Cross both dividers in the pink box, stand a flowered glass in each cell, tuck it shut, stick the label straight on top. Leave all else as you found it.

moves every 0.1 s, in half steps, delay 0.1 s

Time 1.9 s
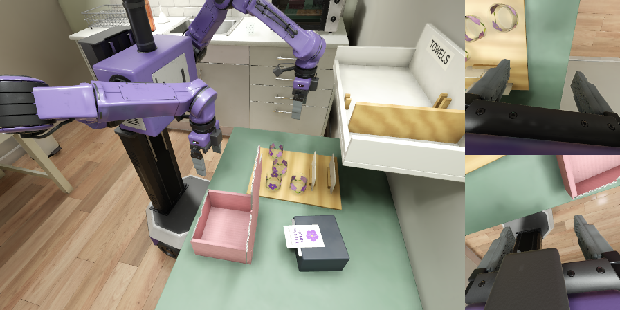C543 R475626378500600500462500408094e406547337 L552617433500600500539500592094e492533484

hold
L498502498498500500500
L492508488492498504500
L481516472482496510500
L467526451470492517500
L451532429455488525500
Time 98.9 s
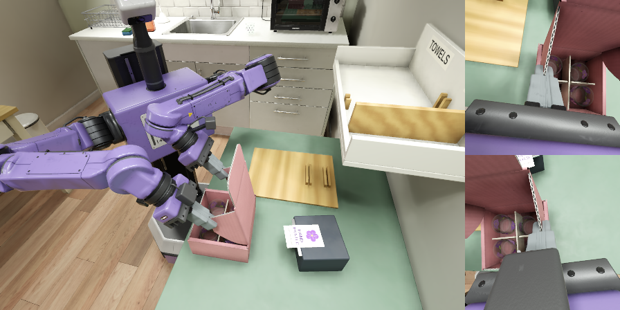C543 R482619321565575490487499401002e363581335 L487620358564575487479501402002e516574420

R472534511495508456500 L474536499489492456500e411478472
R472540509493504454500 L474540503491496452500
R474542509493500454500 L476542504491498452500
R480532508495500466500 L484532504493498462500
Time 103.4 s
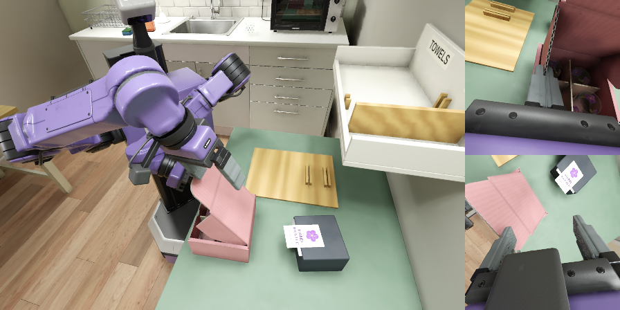C543 R489587327538592510581472448090e393568342 L481629358588545487486498401002e494571412

R497552548499468530500
R485560548499464534500
R473568541501464536500
R465576533503466538500
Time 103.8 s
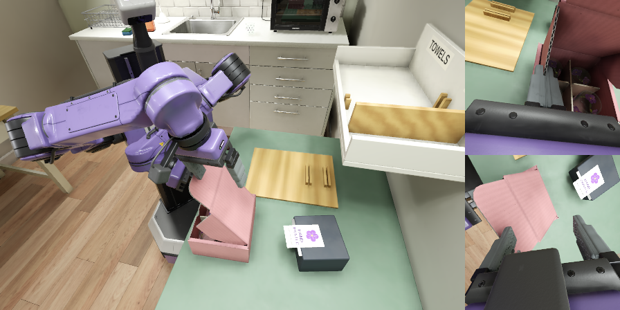C543 R488594334523596514591484462090e398568343 L481629358588545487486498401002e494571412

R471584525505468540500
R480592518507472540500
R496594512509478536500e558536501
R510592506509484530500e564542501
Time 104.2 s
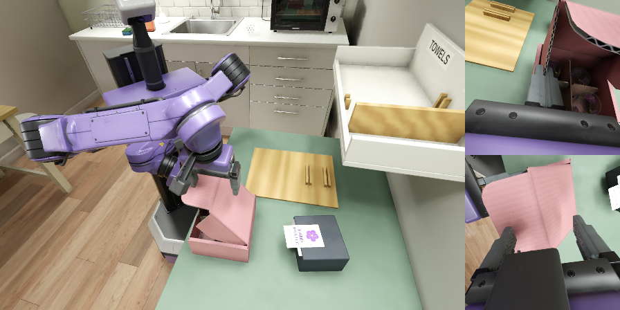C543 R484606337499598518597504478090e403570343 L481629358588545486486498401002e494571412

R516572502506490522500
R514548500
hold
R504512500
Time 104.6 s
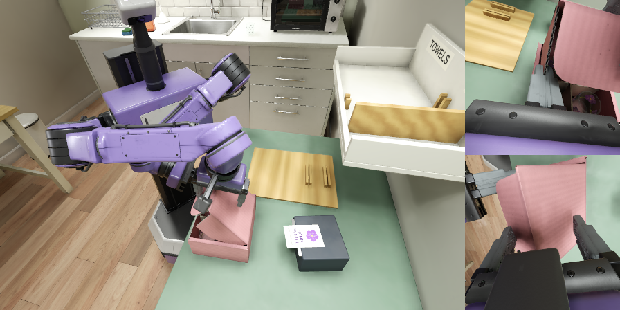C543 R486616338486597520597517484090e412575344 L481629358588545486486498401002e494571412

hold
R502504500500502498464
R502502500
hold
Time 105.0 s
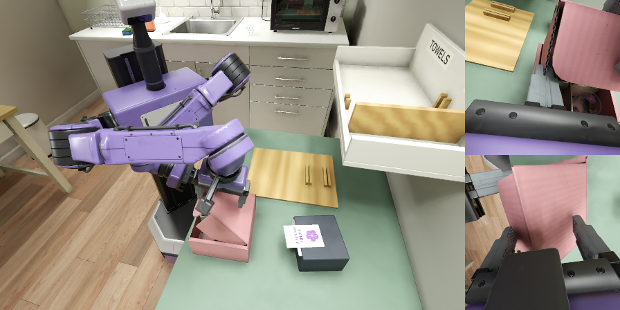C543 R486617338486597520597518484074e412576344 L482629358588545487486498401002e494571412

hold
R500498500500500500500
hold
hold
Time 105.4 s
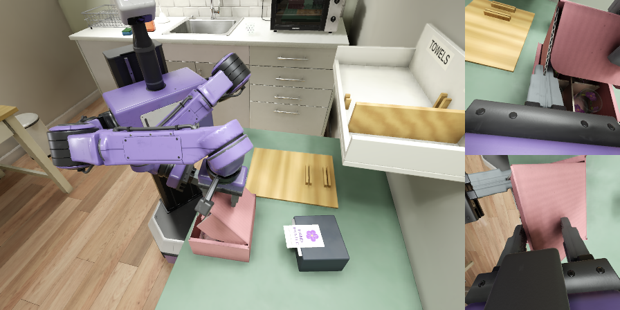C543 R486617338487597520597517484055e412576344 L482629358588545487486498401002e494571412

hold
L498500500500500498510
L498500500500500498508
hold
L500500500
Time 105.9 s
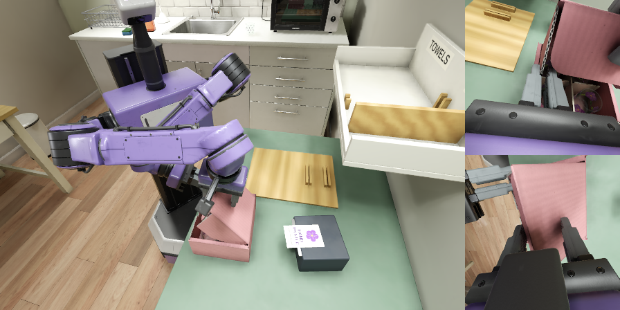C543 R486617338486597520597517484055e412576344 L481629358588545487486498401010e494571412

L496502500
L480516504
L462530513
L459526551
